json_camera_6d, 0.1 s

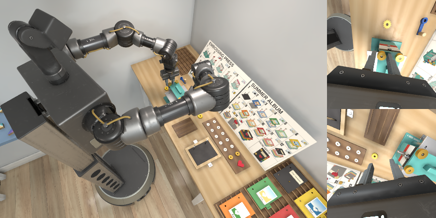R 200 -31 1055, 4 55 84, -88 -38 28, 46. L 42 -171 1151, 4 54 84, 93 -33 17, 31. Base. Camera 1027, -4 -54 -84
{"right": {"position": [0.200, -0.031, 1.055], "rotation": [-0.470, 0.749, -0.467, -0.882, -0.376, 0.285], "gripper": 0.046}, "left": {"position": [0.042, -0.171, 1.151], "rotation": [-0.370, -0.773, 0.515, 0.928, -0.331, 0.171], "gripper": 0.031}, "base": [0.000, 0.000, 0.000]}

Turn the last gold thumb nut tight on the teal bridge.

{"right": {"position": [0.200, -0.032, 1.055], "rotation": [-0.470, 0.749, -0.467, -0.882, -0.376, 0.285], "gripper": 0.046}, "left": {"position": [0.043, -0.172, 1.151], "rotation": [-0.792, -0.497, 0.354, 0.609, -0.679, 0.409], "gripper": 0.031}, "base": [0.000, 0.000, 0.000]}
